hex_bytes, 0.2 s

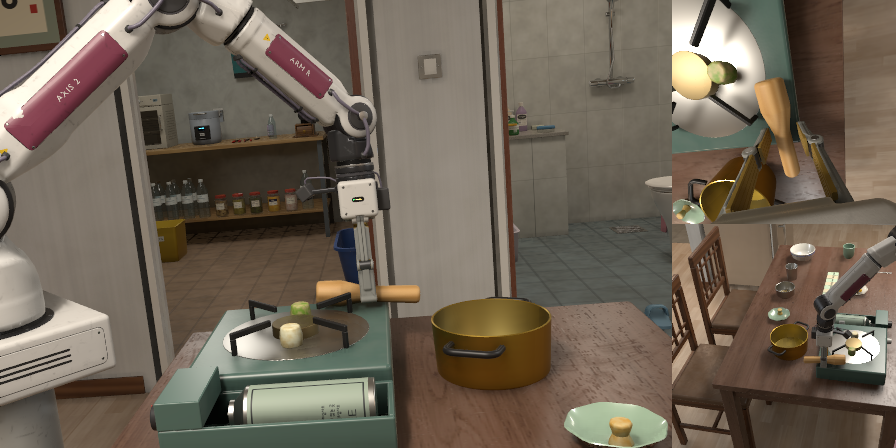R 21 337 1183, 2 99 -10, 1 10 99, 46. Camera 1174, -2 19 98, 100 9 0

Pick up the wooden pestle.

72E7F67EF7D37D8804AE8
